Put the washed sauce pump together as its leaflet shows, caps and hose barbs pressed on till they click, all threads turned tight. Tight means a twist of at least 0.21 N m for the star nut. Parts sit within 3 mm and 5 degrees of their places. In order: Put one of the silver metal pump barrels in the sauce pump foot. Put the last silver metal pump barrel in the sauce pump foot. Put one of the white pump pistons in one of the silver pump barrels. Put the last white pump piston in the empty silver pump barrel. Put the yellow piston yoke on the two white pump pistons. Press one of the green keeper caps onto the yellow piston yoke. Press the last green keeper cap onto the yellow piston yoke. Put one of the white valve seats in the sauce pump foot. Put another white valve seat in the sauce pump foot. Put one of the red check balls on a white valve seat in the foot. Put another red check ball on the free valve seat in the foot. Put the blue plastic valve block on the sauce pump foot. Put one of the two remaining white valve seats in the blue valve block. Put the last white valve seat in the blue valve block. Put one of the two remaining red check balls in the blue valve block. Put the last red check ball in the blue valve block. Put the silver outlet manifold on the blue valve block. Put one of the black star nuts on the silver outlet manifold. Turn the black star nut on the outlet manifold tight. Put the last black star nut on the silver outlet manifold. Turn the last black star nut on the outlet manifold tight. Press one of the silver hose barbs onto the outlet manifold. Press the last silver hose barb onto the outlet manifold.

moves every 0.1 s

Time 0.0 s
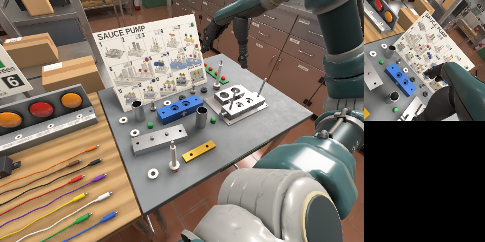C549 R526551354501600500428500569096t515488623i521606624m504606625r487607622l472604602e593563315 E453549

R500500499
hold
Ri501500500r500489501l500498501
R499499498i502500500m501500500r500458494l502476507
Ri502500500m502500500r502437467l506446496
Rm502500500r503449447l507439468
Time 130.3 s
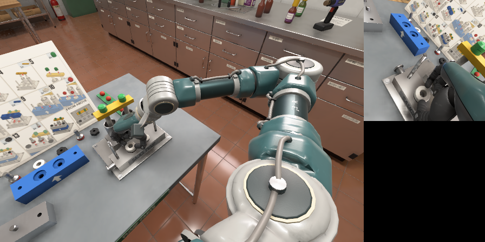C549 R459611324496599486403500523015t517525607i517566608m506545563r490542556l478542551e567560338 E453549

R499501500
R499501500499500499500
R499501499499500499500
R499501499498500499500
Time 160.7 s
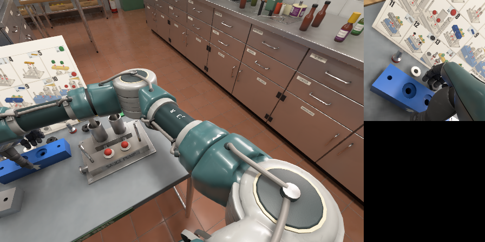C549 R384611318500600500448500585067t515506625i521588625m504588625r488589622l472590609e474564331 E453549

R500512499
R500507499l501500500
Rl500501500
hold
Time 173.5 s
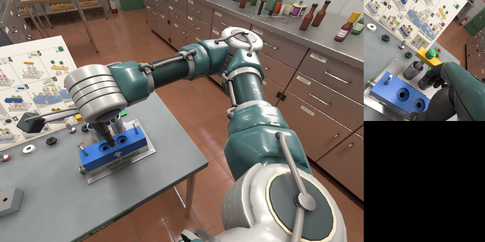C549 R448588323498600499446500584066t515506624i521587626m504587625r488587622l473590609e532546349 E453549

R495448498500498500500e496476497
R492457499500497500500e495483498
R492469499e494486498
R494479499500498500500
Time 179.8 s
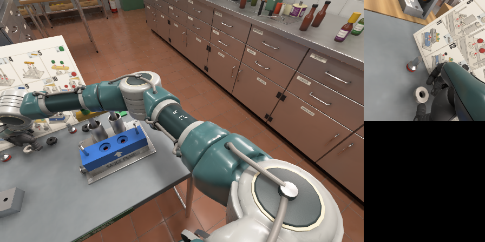C549 R370621330500600500403500524025t516519606i516574607m506544573r490540565l479539559e476566332 E453549

R501508499m500500501r500500501l500500501
hold
hold
Rt500503500i500497500
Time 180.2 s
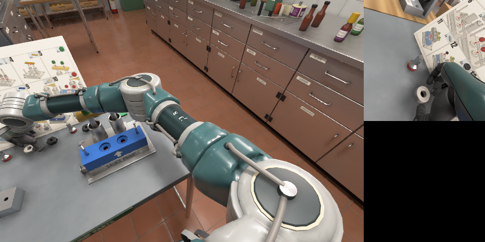C549 R369622331500600500403500524026t516518607i516576607m506544574r490540566l478539560e476567333 E453549

Rt501509500i501492500
Rt501512499i501488500
Ri501488500
Rt501505500i501495500
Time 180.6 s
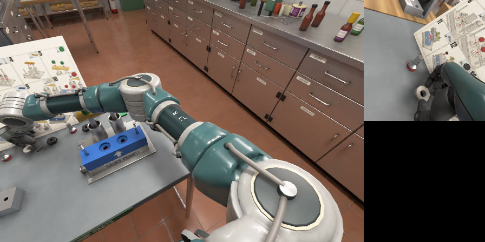C549 R369622331500600500403500524014t517526607i517567609m506544574r490540566l478539560e476567333 E453549

Rt500495499i501498498l501500499
Rt500498498i501496497m500500497r500500497l501500498
Rt500501498i501495497l501500497
R502502498t501505499i501493498m500500497r500500497
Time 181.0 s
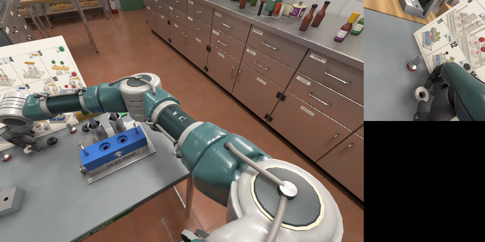C549 R369622331500600500403500524013t517525605i518563606m506544572r490540564l479539558e476567333 E453549

R507496497t500502500i500497500m500500497r500500497l501500497
R513488495t500502500i500497500m500500497r500500497
R525477491t500503499i500497500m500500497r500500497l500500498
R527476488t500499501i499502502m500500499r500500499e522485516
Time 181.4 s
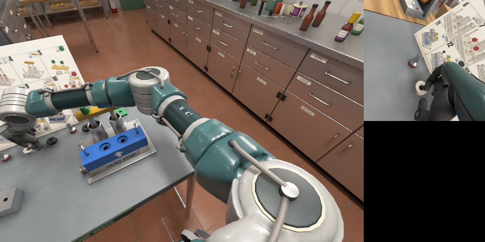C549 R377617328500600500403500524007t517529605i519558606m506544568r490540560l479539555e481565336 E453549

R518485492t501504501i500501502m500500506r500500505l500500505e512490509
Rl500500505
hold
hold
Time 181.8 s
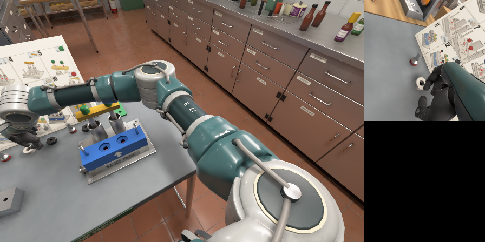C549 R379615327500600500403500524005t518532606i518560608m506543574r490540565l479539559e485562338 E453549

Rt500502499i500497499m500500499l500500499
Rt499499500i499502500m500500501l501500500
Rt499493502i498508500l501500500
Rt499488501i498514500m500500501l500500501
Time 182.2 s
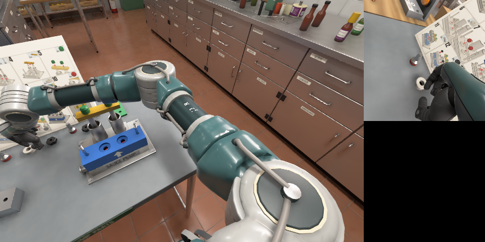C549 R379615327500600500403500524010t517529607i518565608m506543575r490540566l479539559e485562338 E453549

Rt498486501i498515500
hold
hold
hold
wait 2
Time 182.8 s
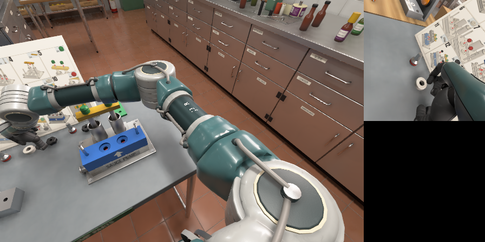C549 R379615327500600500403500524028t515517607i516577608m506543575r490540566l479539560e485562338 E453549

R500495498
R500488498
R500482498t501499500
R501479499
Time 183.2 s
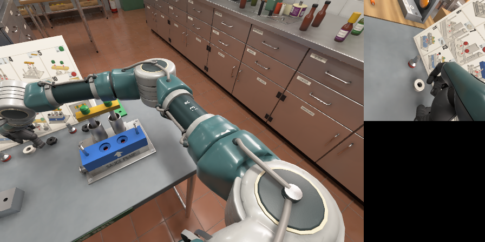C549 R379611327500600500403500524028t516517607i516577608m506543575r490540566l479539560e485560338 E453549

R501481499
R500484499
R500492498
hold
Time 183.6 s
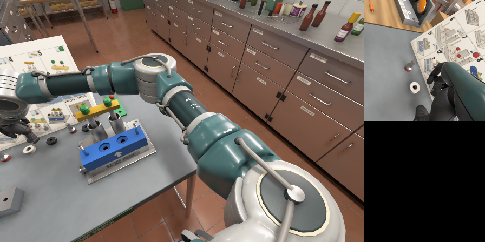C549 R379605327500600500403500524029t516516607i516577608m506543575r490540566l479539560e485558339 E453549

hold
R494507500
R489514502
R484522503
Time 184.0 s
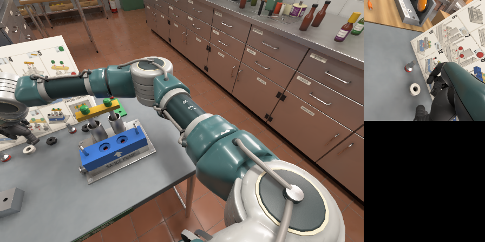C549 R377608327500600500403500524029t516516607i516577608m506543575r490540566l479539560e483559337 E453549

R482523504
R484520503
R489514502
R495506500
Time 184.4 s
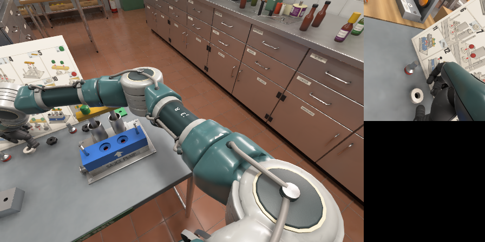C549 R370616329501600500403501524029t516516607i516577608m506543575r490540566l479539560e477564333 E453549

R499502499
hold
hold
R500508499t500502499i500499500e500500499
R500515499e499505498
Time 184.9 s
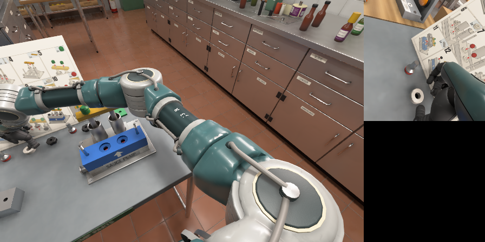C549 R370617329500600500403500524028t516517607i516577608m506543575r490540566l479539560e477564333 E453549

R500518498t500501499
R500515498
R500508498
hold
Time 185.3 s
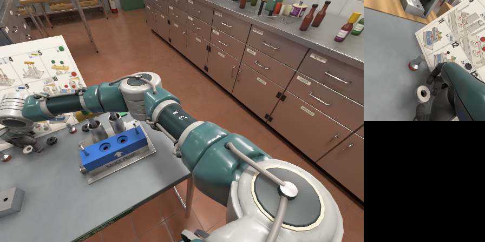C549 R370623329500600500403500524027t516518606i516576608m506543575r490540566l479539560e477567333 E453549

R501502499
Rt500502500i500497500
Rt501508500i501492500
Rt501511500i501488500
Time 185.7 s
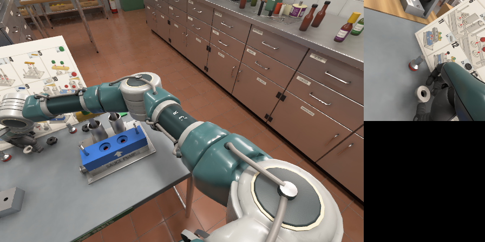C549 R370623330500600500403500524020t517522606i517571608m506543575r490540566l479539560e476567333 E453549

Rt501510500i501488500
Ri501495500
Rt499495499i500499499m500500499
Rt500498498i501496497m500500498r500501498l500500498
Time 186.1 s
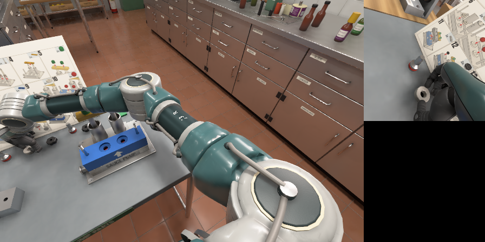C549 R370623330500600500403500524016t517524607i517566608m506543574r490540566l479539560e476567333 E453549

Rt500501498i501495497m500500497r500500497l501500497
R502501498t500505499i501493498m500500497r500500497
R506495497m500500497r500500497l501501497
R513487495i501492498m500500497r500500497
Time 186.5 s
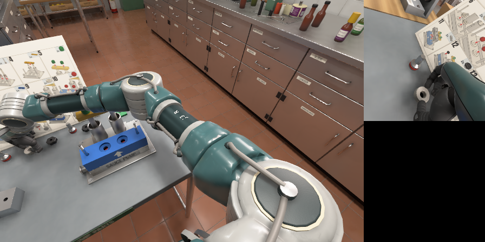C549 R371622329500600500403500524015t517524607i517565608m506543570r490540562l479540556e477566333 E453549

R525477491m500500497r500500497l500500498
R535471487t500504497m500500497r500500497l500500498
R543469485e535483521
R546470484m500500497r500501497l500501498e536483519
